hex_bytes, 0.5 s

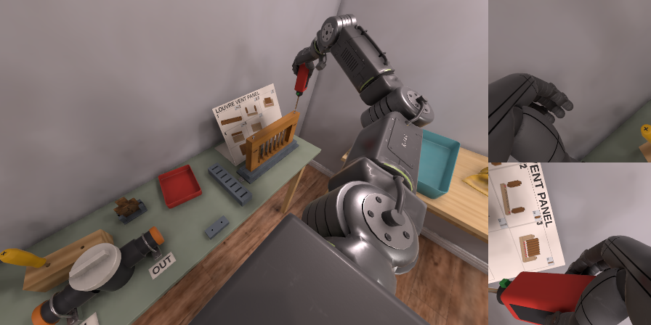R 239 240 708, 35 83 43, -80 2 60, 35, tips 13 15 104, 16 63 105, 3 62 105, -11 62 102, -24 62 92. L -573 224 12, -9 99 11, 62 14 -77, 63, tips 13 -2 104, 18 -77 105, 4 -77 105, -11 -77 102, -23 -76 91. Base. Head -44 47. Camera 1438, 0 74 68, 100 0 0

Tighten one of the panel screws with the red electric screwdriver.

80B7FF80B800800800BDC800800800800800800800800800800800800800800800800800800800800800392800800800800800800800800800800800800800800800800800800800800
